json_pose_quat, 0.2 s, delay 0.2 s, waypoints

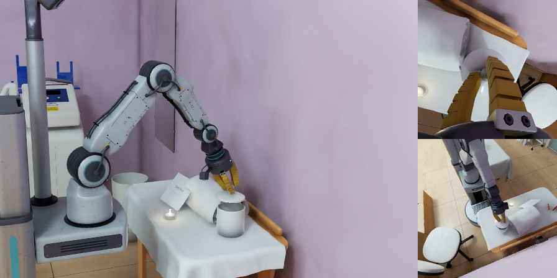R 569 87 939, 46 8 -88, 58 -78 23, 19. Camera -176 -1486 1584, 37 89 -26, 93 -38 3
{"arm": {"position": [0.569, 0.087, 0.939], "rotation": [0.043, 0.913, 0.330, 0.236], "gripper": 0.019}}

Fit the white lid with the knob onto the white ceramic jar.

{"arm": {"position": [0.573, 0.087, 0.931], "rotation": [0.049, 0.905, 0.363, 0.217], "gripper": 0.003}}
